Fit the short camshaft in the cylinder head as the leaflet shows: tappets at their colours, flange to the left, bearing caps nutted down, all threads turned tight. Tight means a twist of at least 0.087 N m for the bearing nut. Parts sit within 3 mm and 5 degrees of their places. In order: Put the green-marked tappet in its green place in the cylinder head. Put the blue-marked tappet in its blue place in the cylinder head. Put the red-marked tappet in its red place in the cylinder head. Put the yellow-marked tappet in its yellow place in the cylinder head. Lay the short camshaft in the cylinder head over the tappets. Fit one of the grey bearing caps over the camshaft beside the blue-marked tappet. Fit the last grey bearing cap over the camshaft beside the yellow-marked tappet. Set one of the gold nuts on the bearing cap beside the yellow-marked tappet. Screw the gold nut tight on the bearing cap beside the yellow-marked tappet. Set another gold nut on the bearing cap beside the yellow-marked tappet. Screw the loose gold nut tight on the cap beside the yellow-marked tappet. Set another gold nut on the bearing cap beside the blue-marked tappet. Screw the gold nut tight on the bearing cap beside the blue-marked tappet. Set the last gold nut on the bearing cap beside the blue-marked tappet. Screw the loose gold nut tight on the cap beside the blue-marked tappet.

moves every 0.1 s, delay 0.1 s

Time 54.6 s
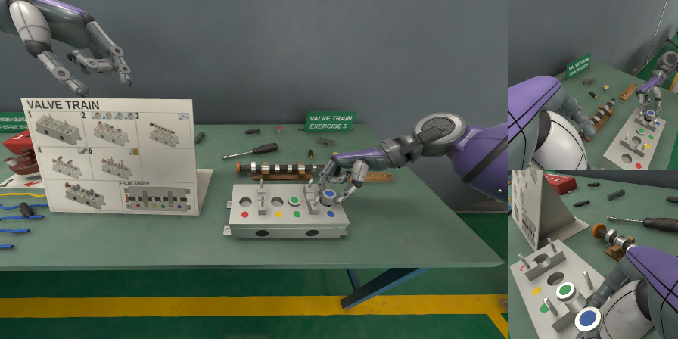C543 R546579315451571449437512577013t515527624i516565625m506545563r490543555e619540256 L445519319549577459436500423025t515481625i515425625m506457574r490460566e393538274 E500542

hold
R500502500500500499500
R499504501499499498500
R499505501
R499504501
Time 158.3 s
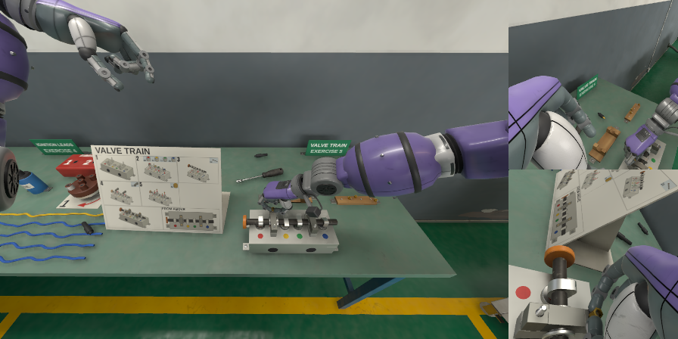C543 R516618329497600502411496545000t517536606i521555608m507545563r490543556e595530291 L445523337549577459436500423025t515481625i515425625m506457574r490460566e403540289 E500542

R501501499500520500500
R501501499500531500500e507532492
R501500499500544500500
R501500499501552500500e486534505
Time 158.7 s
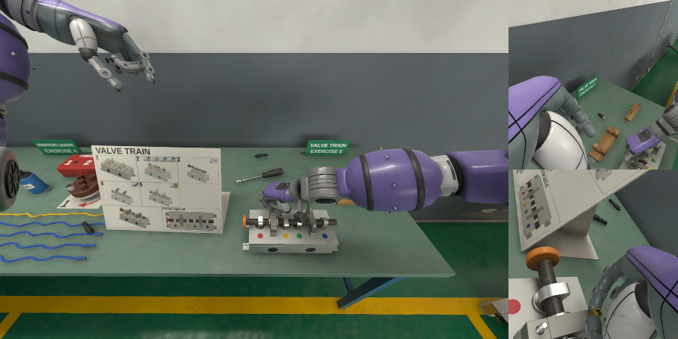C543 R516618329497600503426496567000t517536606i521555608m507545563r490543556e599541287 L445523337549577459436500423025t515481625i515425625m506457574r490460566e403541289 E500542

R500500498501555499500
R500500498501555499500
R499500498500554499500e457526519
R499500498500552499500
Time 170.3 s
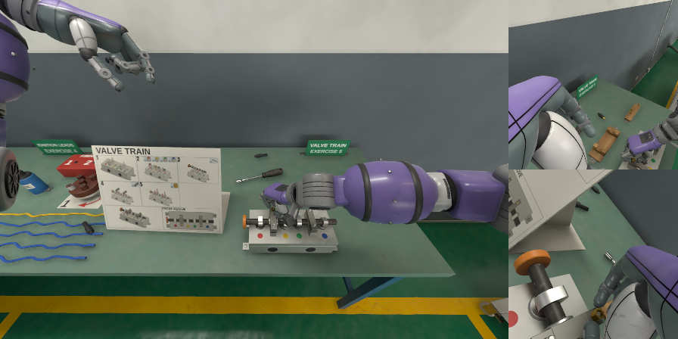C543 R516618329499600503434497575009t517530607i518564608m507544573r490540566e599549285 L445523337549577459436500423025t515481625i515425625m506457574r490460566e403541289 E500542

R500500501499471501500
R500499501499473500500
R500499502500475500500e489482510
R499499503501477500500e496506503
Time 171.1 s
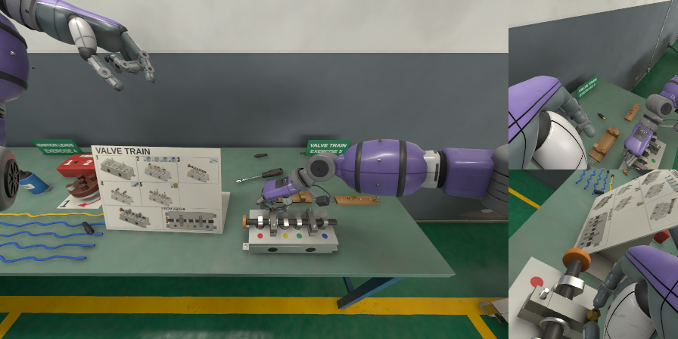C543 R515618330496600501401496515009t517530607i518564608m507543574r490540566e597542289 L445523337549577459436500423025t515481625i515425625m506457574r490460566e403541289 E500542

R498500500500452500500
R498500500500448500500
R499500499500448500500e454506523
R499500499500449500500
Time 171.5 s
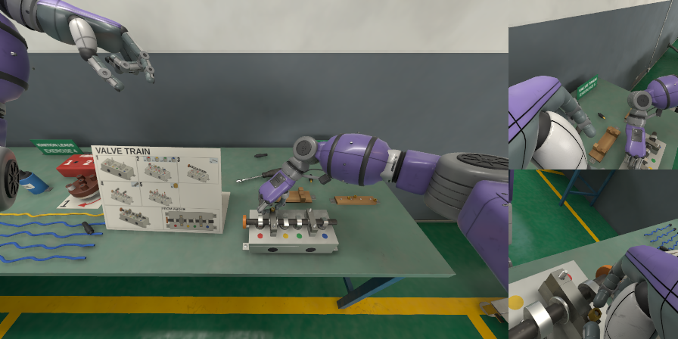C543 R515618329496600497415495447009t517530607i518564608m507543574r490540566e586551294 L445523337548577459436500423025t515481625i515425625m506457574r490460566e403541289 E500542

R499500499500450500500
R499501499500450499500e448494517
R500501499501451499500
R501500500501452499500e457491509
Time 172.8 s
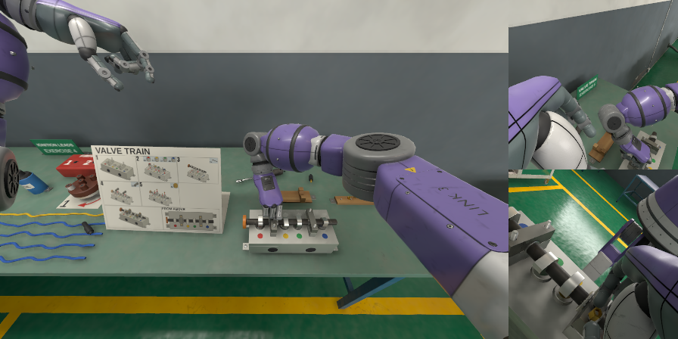C543 R515618328501600495525495403007t517531607i518563608m507543574r490540566e551549304 L445523337549577459436500423025t515481625i515425625m506457574r490460566e403541289 E500542

Ri501495500
Rt500501500i500495500
Rt500502500i500499500
Rt500500499i500498499
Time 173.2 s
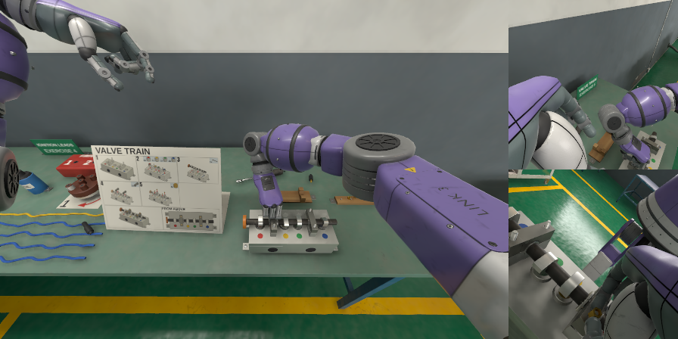C543 R515618328501600495525495403001t517535607i518557609m507543574r490540566e551549305 L445523337549577459436500423025t515481625i515425625m506457574r490460566e403541289 E500542

Rt501503497i501495497m500500498r500500498
Rt501507495i502491494m500500497r500500497
Rm500500497
R500500501500505500500t501508497i502491496m500500497r500500497
R500499501500514500500m500500497r500500497
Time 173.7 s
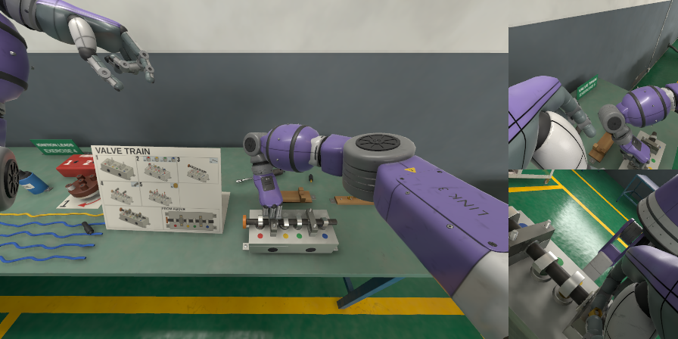C543 R515618328501600495525495403000t517536605i519556607m507544571r490541563e551549304 L445523337549577459436500423025t515481625i515425625m506457574r490460566e403541289 E500542

R500499501500527500500m500500497e516500499
R501500501500537500500i501491495m500500497r500501497
R501500502500545500500m500500497
R501500502500549500500e545503491
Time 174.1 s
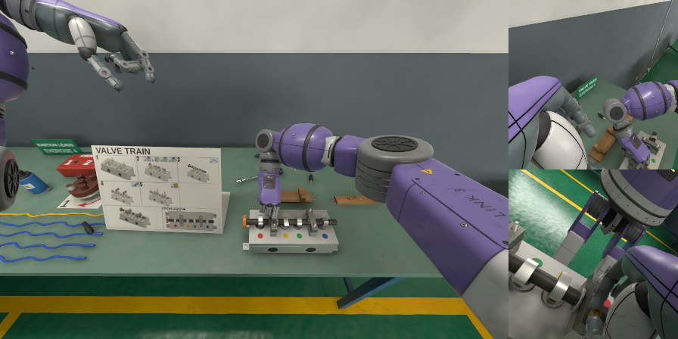C543 R515618328500600496484496401000t517536606i520556608m507544567r490541559e558550304 L445523337549577459436500423025t515481625i515425625m506457574r490460566e403541289 E500542

R501500502500551500500m500500497r500501497
R501500501500551500500
R502500501500551501500e551497480
R502500501500550501500t502508496m500501499r500501499
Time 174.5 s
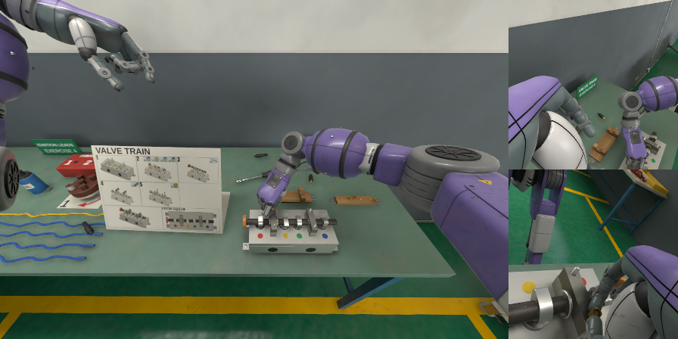C543 R515618329498600497424496435000t517536606i520555608m507544564r490542556e576551299 L445523337549577459436500423025t515481625i515425625m506457574r490460566e403541289 E500542

R502500501500551501500
R502500500501550500500e537486480
R502500500501543500500e525477487
R501500500500533501500
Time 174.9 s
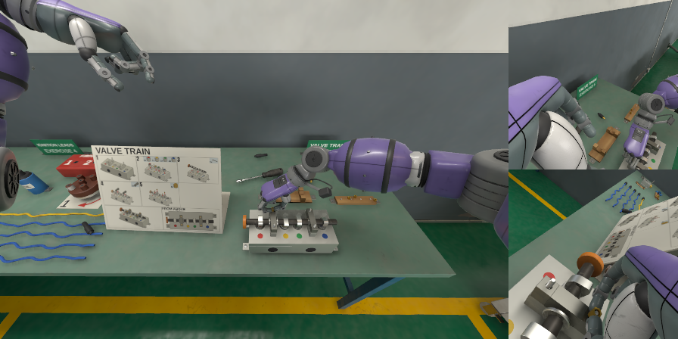C543 R515618330497600500400497492000t517536606i520555608m507545563r490543556e593547290 L445523337549577459436500423025t515481625i515425625m506457574r490460566e403541289 E500542

R501499500500526501500e506477498
R501500499500523501500e501474502
R501500499500522500500
R501500498500522500500
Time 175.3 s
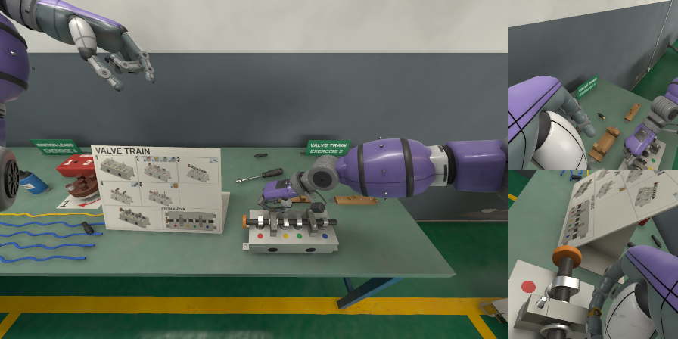C543 R515618329496600502407496536000t517536606i520555608m507545563r490543556e597537289 L445523337549577459436500423025t515481625i515425625m506457574r490460566e403541289 E500542

R500500498500524500500
R500500499500526500500
R501500499500528500500t503508496
R501500499500536500500
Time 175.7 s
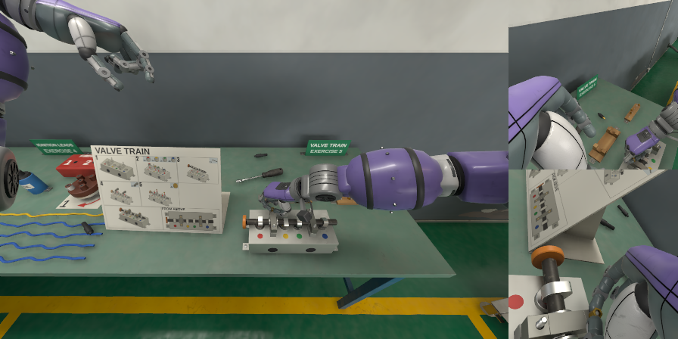C543 R516618329497600503424496565000t516536606i520555608m507545563r490543556e599540287 L445523337549577459436500423025t515481625i515425625m506457574r490460566e403541289 E500542

R501500499501545500500e491530500
R500500499501550500500
R500499498501551499500
R500500498500552499500e462525519
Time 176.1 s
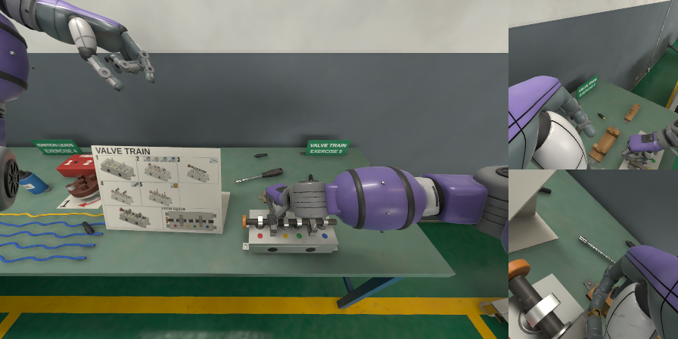C543 R516618329498600504467495594000t517536606i520555608m507545563r490543556e596552287 L445523337549577459436500423025t515481625i515425625m506457574r490460566e403541289 E500542

R499500498500552499500
R499499498500550499500
R499499498500546499500e456521511
R499500499500538499500e463512510
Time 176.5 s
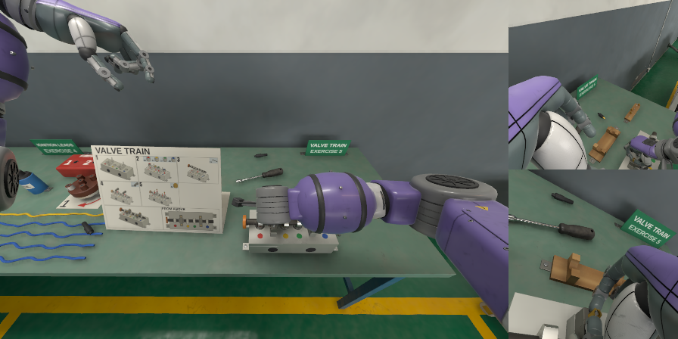C543 R516618329501600505536495593000t517536606i520555608m507545563r490543556e581561293 L445523337548577459436500423025t515481625i515425625m506457574r490460566e403541289 E500542

R498499499500529499500t503508496e472501509
R499499499499516499500
hold
hold
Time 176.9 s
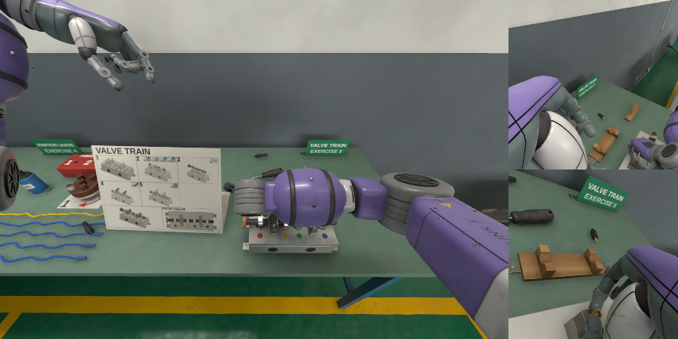C543 R516618329503600504571495570000t518536606i520555608m507545563r490543556e570564296 L445523337549577459436500423025t515481625i515425625m506457574r490460566e403541289 E500542

hold
R499500500499498499500t502506497i500493496e500495503
R499500500499495499500t501502499i500498499e502490504
R499499500499488500500t500499500i500501500e508484504
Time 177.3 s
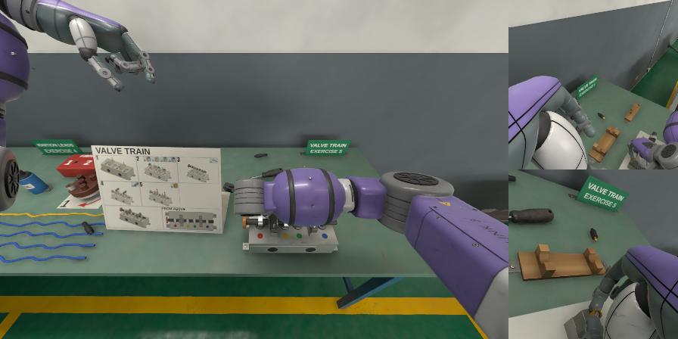C543 R516618328504600504570494571000t518535606i520555608m507545563r490543556e570563297 L445523337549577459436500423025t515481625i515425625m506457574r490460566e403541289 E500542

R500499500499480500500t500499500
R500500500499469500500t500498500i500501500
R501500500499460500500t500497501i500502500
R501500500499454500500t500494500i500507499m500500502r500499502
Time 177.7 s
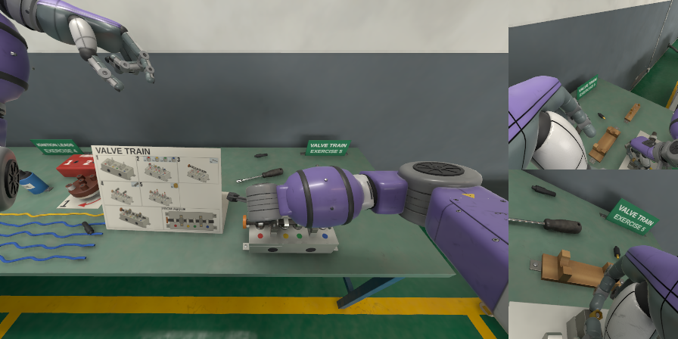C543 R516618329503600505549495587002t518534606i520557608m507545563r490543556e576558297 L445523337549577459436500423025t515481625i515425625m506457574r490460566e403541289 E500542

R501500501500451500500t500496500i499508499m500499506r500499505
R500500501500449500500t500499500i498505500m500498507r500497507e540478481
R500500501499449501500i498501500m500499507r500498507
R500500501499449501500m499500505r500499505e526472487
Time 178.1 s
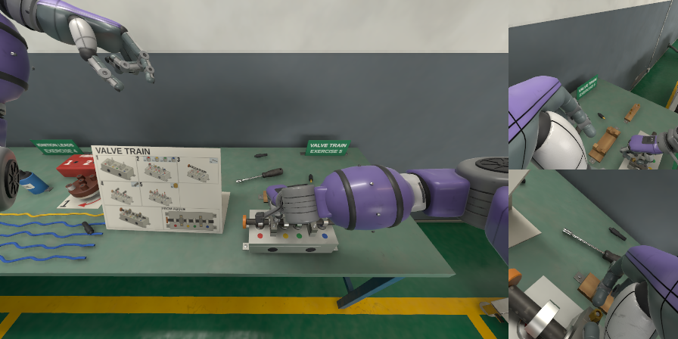C543 R516618329500600505475495597009t518529607i519565608m507543569r490541562e592550291 L445523337549577459436500423025t515481625i515425625m506457574r490460566e403541289 E500542

R500500501499452501500r500500503
R500499502500464501500m500501502
R500499502500475501500r500500501
R500500501499481500500m500500501
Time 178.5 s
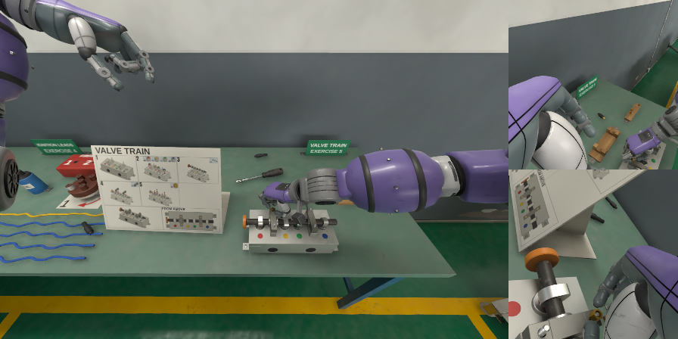C543 R516618329497600503425496566009t518530607i518564608m506544573r490540565e599539287 L445523337549577459436500423025t515481625i515425625m506457574r490460566e403541289 E500542

R500500501499483500500e485470511
R499500500499483500500
R500500501500484500500e476466513
R501500502501487500500e489488506
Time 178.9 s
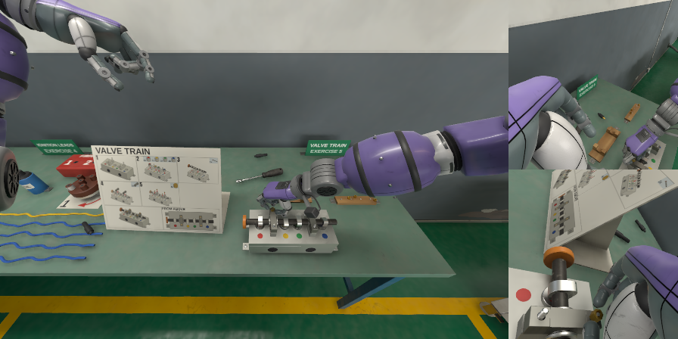C543 R515618329496600502411496545008t518530607i518564608m506543574r490540566e593527292 L445523337549577459436500423025t515481625i515425625m506457574r490460566e403541289 E500542

R500500501501488500500
R499500499500488500500
R500499499499488500500
R500500500499488500500e510528493
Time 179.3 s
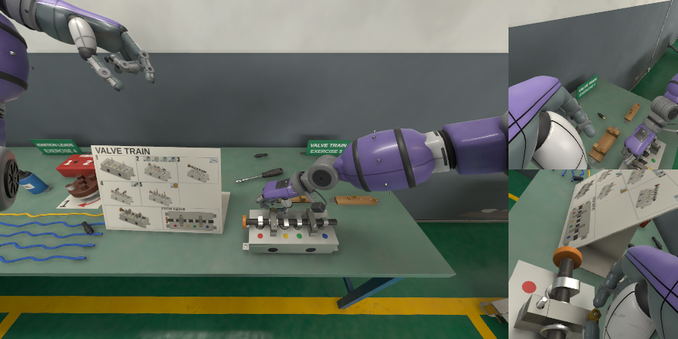C543 R515618329496600502405496530008t518530607i518564608m506543574r490540566e592528292 L445523337549577459436500423025t515481625i515425625m506457574r490460566e403541289 E500542

R499500500500488500500
R500500500500488500500
R500500500500488500500
R500501500500479500500
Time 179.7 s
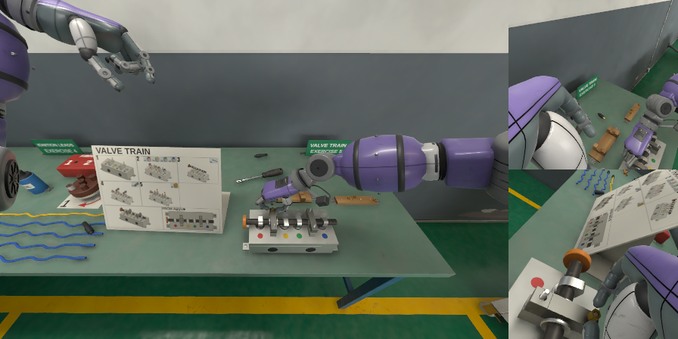C543 R515618330496600500401496513008t518530607i518564608m506543574r490540566e595537290 L445523337549577459436500423025t515481625i515425625m506457574r490460566e403541289 E500542

R499501500500465500500
R498501500500454501500
R498500500500450501500
R498500499500449500500e455507522
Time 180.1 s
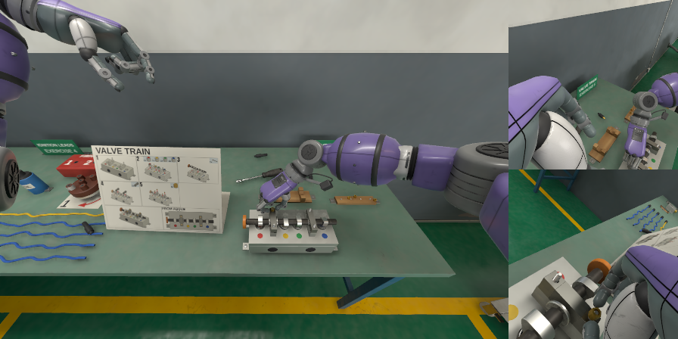C543 R515618329496600499407495464008t518530607i518564608m506543574r490540566e589546293 L445523337548577459436500423025t515481625i515425625m506457574r490460566e403541289 E500542

R499500498500448499500
R499500499500450499500
R500500499500450499500e448499515
R500500499500451499500
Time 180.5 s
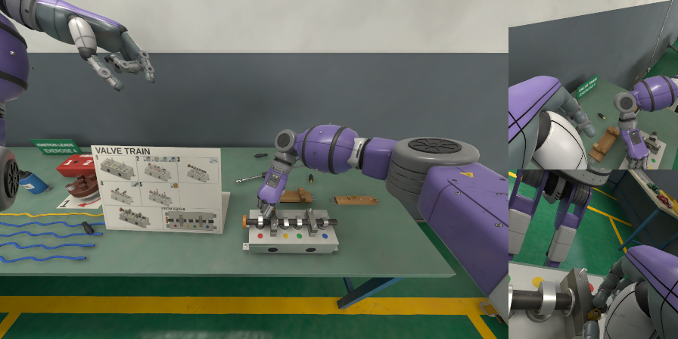C543 R514618329497600495453495412008t518530607i518564608m506543574r490540566e571549301 L445523337548577459436500423025t515481625i515425625m506457574r490460566e403541289 E500542

R501500499501451499500e456493508
R501501499501459499500
R501500500501469499500
R501501500500480499500
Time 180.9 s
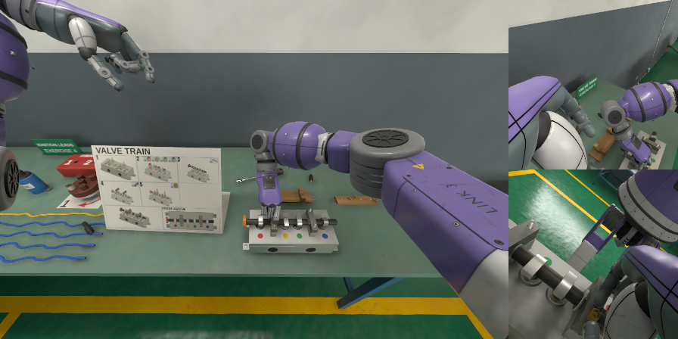C543 R515618328500600495513495401008t518530607i518564608m506543574r490540566e554547305 L445523337549577459436500423025t515481625i515425625m506457574r490460566e403541289 E500542

hold
hold
Rt500499500
hold
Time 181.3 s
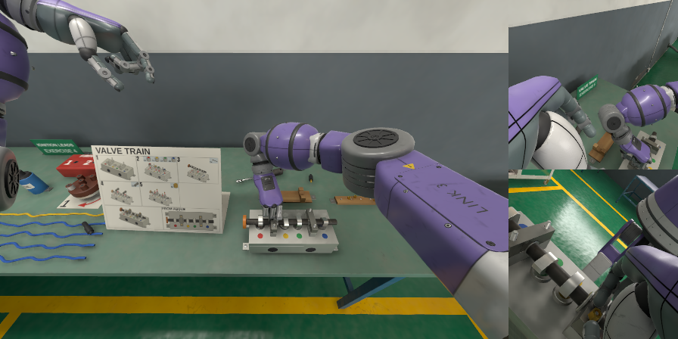C543 R515618328501600495525495403008t518530606i518564608m506543574r490540566e551547305 L445523337549577459436500423025t515481625i515425625m506457574r490460566e403541289 E500542

Rt500503500i500497500
Rt500505500i500495500
Rt500504500
Rt500503500i501495500
Ri501495500
Rt500497500i501495500
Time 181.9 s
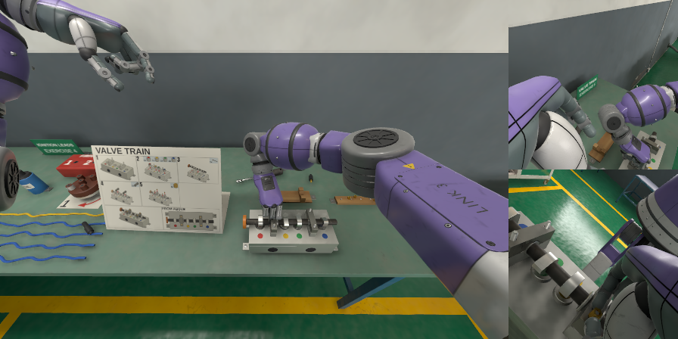C543 R515618328501600495525495403002t518534606i518559608m506543574r490540566e551547305 L445523337549577459436500423025t515481625i515425625m506457574r490460566e403541289 E500542

Rt500498500i500499500
Rt500502498i500497498m500500499r500500499
Rt501507497i501494496m500500497r500500497
Rt501507497i501493496
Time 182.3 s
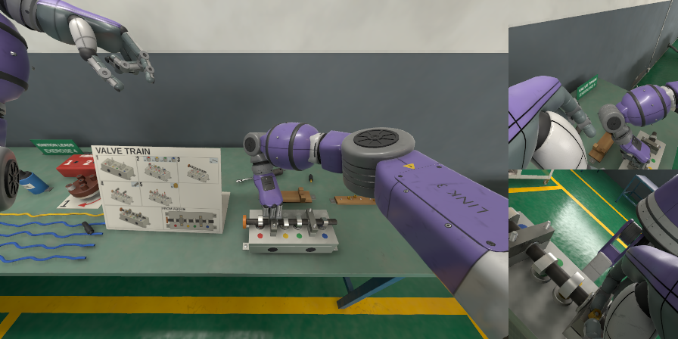C543 R515618328501600495525495403002t518533606i519557608m506543574r490540566e551547305 L445523337549577459436500423025t515481625i515425625m506457574r490460566e403541289 E500542

R500500501500502500500t501504498i501495497m500500497r500500497
R500499501500509500500t500505498i501494497m500500497r500500497e504497501
R500499501501520500500m500500497
R500500501501532500500t500506497i501493496m500500497r500500497
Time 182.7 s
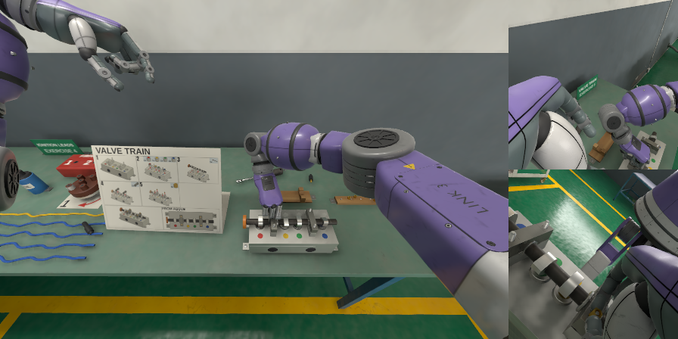C543 R515618328501600495520495402000t518535605i519556607m506543570r490540562e551547305 L445523337549577459436500423025t515481625i515425625m506457574r490460566e403541289 E500542

R500500502500542500500t501507497i501492496m500500497r500501497
R500500502499547500500t502508496i502491495m500500497e539501493
R500499502500550500500m500500497r500501498
R501499502500551500500t501507497m500500497r500501498e551496486
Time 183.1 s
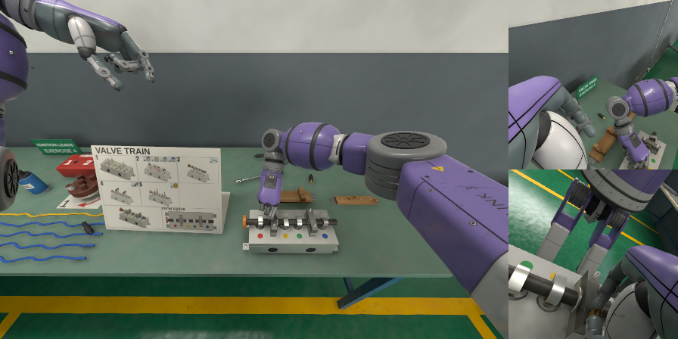C543 R515618328499600496468496405000t517536605i519556607m506543566r490541558e563547303 L445523337549577459436500423025t515481625i515425625m506457574r490460566e403541289 E500542

R501499501500552501500m500501498
R501499501500552501500e551493479
R502499501501552501500
R502499501501551501500e539483480
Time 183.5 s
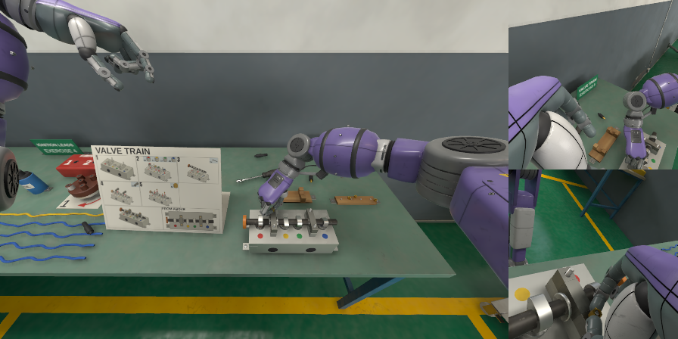C543 R515618329497600498414497449000t517536606i520556607m506544563r490542556e583546297 L445523337549577459436500423025t515481625i515425625m506457574r490460566e403541289 E500542

R502499501500549501500
R501499500500535501500
R501499500500522501500
R501499500500515501500
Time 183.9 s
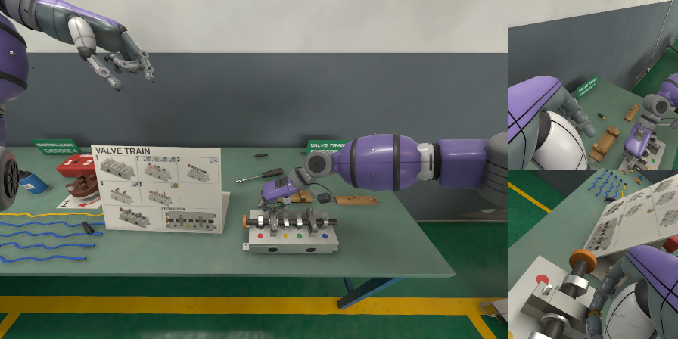C543 R515618329497600500401497510000t517536606i520555607m506544563r490542556e595538291 L445523337549577459436500423025t515481625i515425625m506457574r490460566e403541289 E500542

R501499500500513500500e497480502
R500500500501513500500
R500500500500513500500
R501500499500513500500e493483503
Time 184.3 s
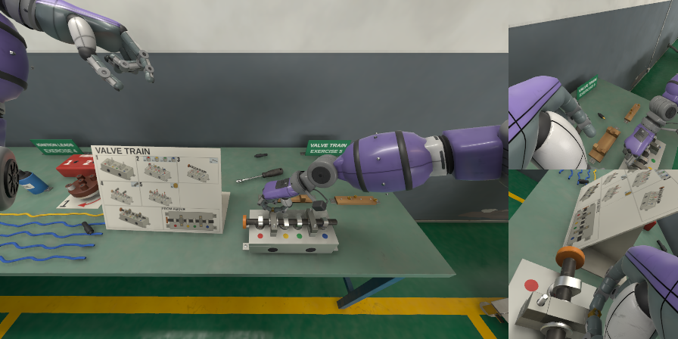C543 R515618329496600502405496530000t517536606i520555607m506544563r490542556e593530292 L445523337549577459436500423025t515481625i515425625m506457574r490460566e403541289 E500542

R501500499499514500500e506503496
R500500499500517500500
R501500499500520500500
R501499500501522500500t503508496i501492496m500501499r500501499
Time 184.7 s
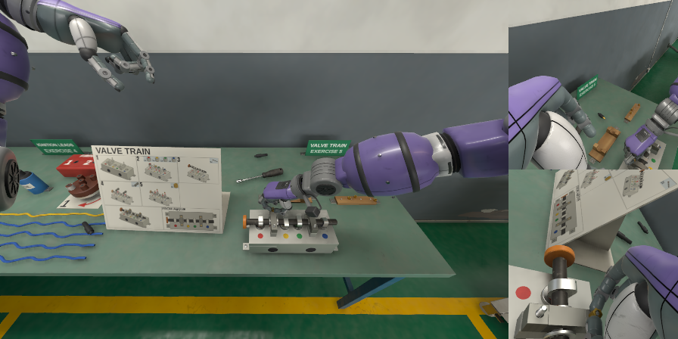C543 R515618329497600502413496548000t517536606i520555607m506544563r490542556e595530291 L445523337549577459436500423025t515481625i515425625m506457574r490460566e403541289 E500542

R501499500500522500500
R501500499500529500500e504526494
R501500499500539500500
R500500499501548500500
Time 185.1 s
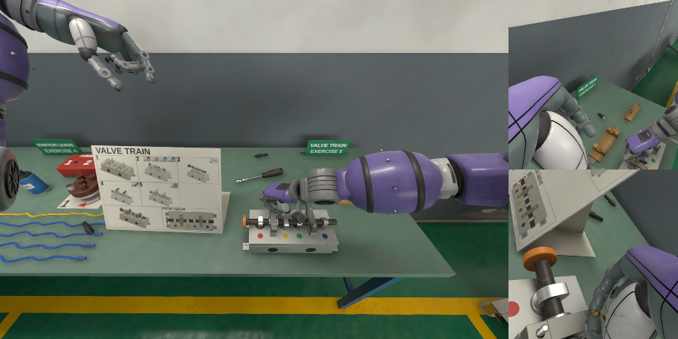C543 R516618329498600503433496574000t518536606i520556608m506545562r490543555e599542287 L445523337549577459436500423025t515481625i515425625m506457574r490460566e403541289 E500542

R500500499501551500500e475528513
R500499498501552499500
R499499498500550499500e459522519
R499500498500550499500
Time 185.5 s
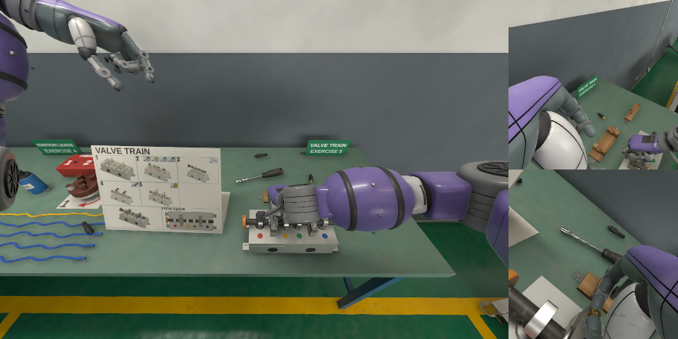C543 R516618329499600505495495600000t518536606i520555608m506545562r490543555e591553291 L445523337548577459436500423025t515481625i515425625m506457574r490460566e403541289 E500542

R499500499500548499500e456520513
R499500498500542499500
R499499499500533499500e469506510
R499499499499520499500e480497509
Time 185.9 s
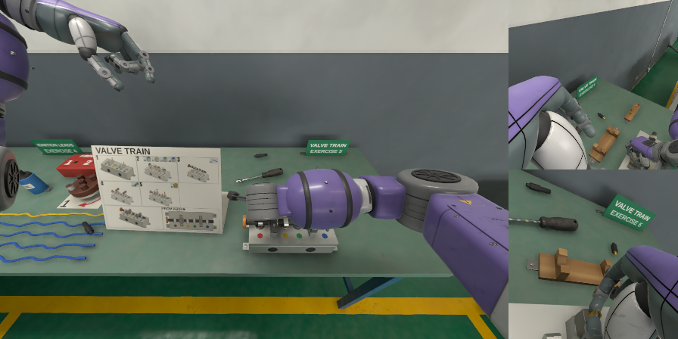C543 R516618329502600505558495582000t518535606i520555608m506545562r490543555e575562296 L445523337548577459436500423025t515481625i515425625m506457574r490460566e403541289 E500542

hold
hold
hold
hold
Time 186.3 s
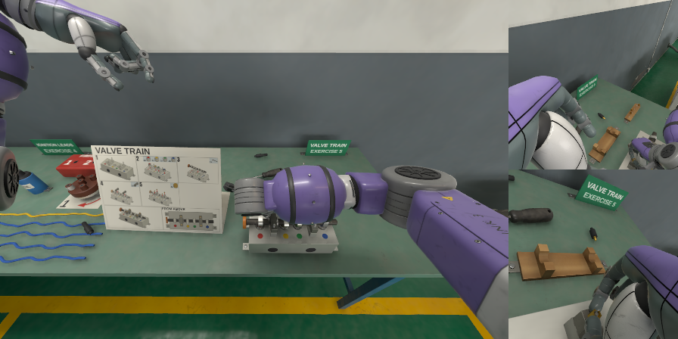C543 R516618328503600504571495570000t518535606i520555608m506545562r490543555e570561298 L445523337549577459436500423025t515481625i515425625m506457574r490460566e403541289 E500542

Re499504498
R499500500e499511495
Re500515493
R499500500500499500500t501504498i500496498e500514494
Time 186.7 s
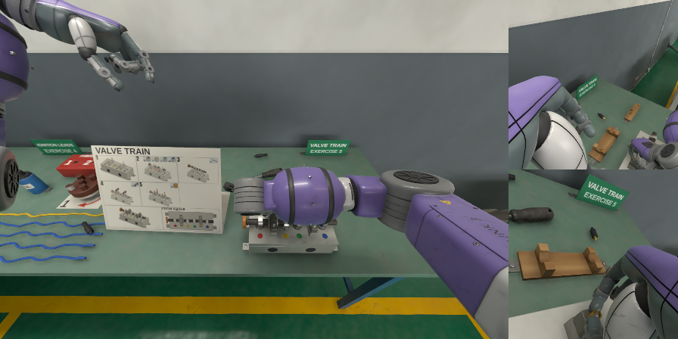C543 R516618328504600503571495570000t518536606i520555608m506545562r490543555e570563297 L445523337549577459436500423025t515481625i515425625m506457574r490460566e403541289 E500542

R499499500500497500500t500499500i500500501e502509495
R500499500500491500500i500501500e507502497
R500499500500484500500t500498500i500502500
R500500500500473500500t500498500i500502499
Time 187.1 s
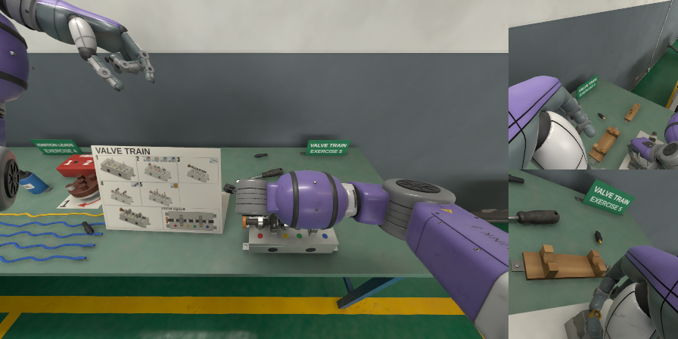C543 R516618328503600504565495576002t518534606i520557609m506545562r490543555e571566295 L445523337549577459436500423025t515481625i515425625m506457574r490460566e403541289 E500542

R500500501500463500500t500496500i500503499
R501500501500456500500t500495501i499507499m500499505r500498504e540478490
R501500501500452500500t500498500m500499506r500499505
R501500501499450500500i498504500m500500506r500499505
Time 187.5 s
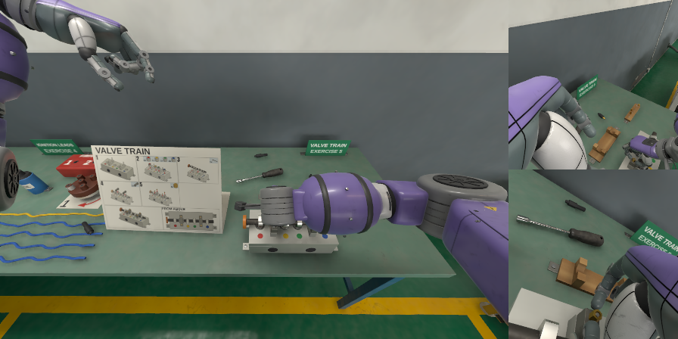C543 R516618329502600505517495598009t518529607i519562608m506545565r490542557e583561292 L445523337549577459436500423025t515481625i515425625m506457574r490460566e403541289 E500542

R500500501499450500500m500500506r500499506e537475482
R500499501499450501500m500499505r500499505
R500500501499449501500m500499504r500499504e521469491
R500501501499456501500m500500502
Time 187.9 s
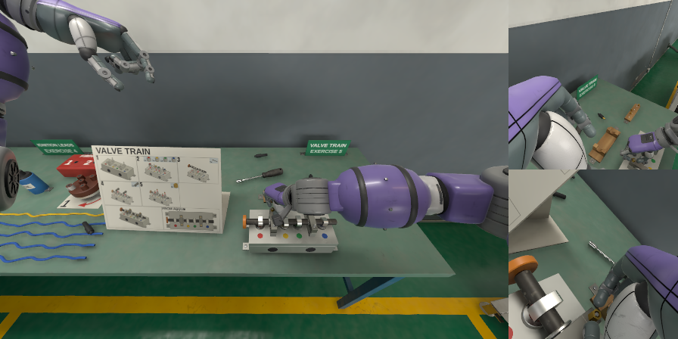C543 R516618329500600504456496590009t518530606i518565608m506544572r490541564e598551286 L445523337549577459436500423025t515481625i515425625m506457574r490460566e403541289 E500542

R499499502500465502500m500500502
R499499501500473502500m500500501r500500501
R500500500499475501500e488468513
R501500502500476500500i500499500e487476512
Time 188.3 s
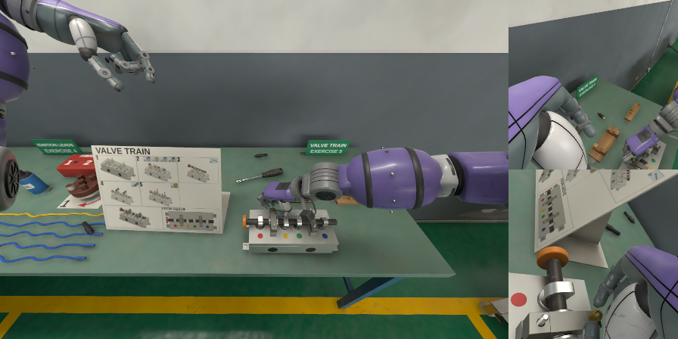C543 R515618329496600503415495553009t518530606i518565608m506543574r490540566e599540287 L445523337549577459436500423025t515481625i515425625m506457574r490460566e403541289 E500542

R500499503501477499500e494498505
R499500500500478500500e501521498
R499500499499477500500e502531496
R500500500499475500500
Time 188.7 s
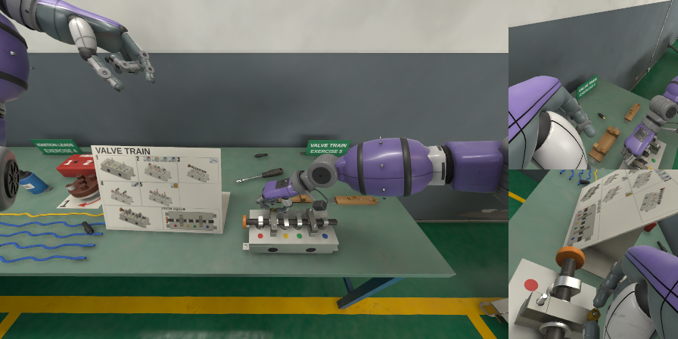C543 R515618330496600501403496523009t518530606i518564608m506543574r490540566e597538289 L445523337549577459436500423025t515481625i515425625m506457574r490460566e403541289 E500542

R499500499500465500500
R498500499500455500500
R498500499500451501500
R498500500500449500500
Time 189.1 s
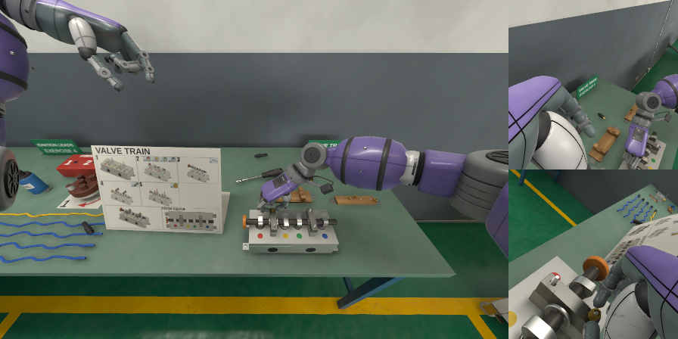C543 R515618329496600499404496471009t518530606i518564608m506543574r490540566e592548291 L445523337548577459436500423025t515481625i515425625m506457574r490460566e403541289 E500542

R499500499500450500500e452504522
R499500499500449500500
R499500499500450499500e448497518
R499501499500449499500e448494516
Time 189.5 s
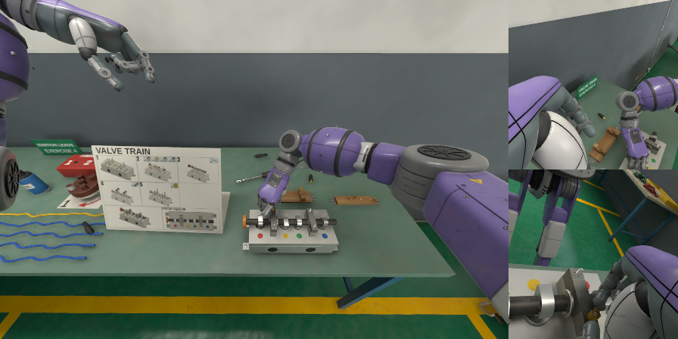C543 R515618329496600496438495422009t518530606i518564608m506543574r490540566e574551300 L445523337548577459436500423025t515481625i515425625m506457574r490460566e403541289 E500542

R500501499501451499500
R501500500501455499500
R501500500501464498500e471494503
R501501500501474498500
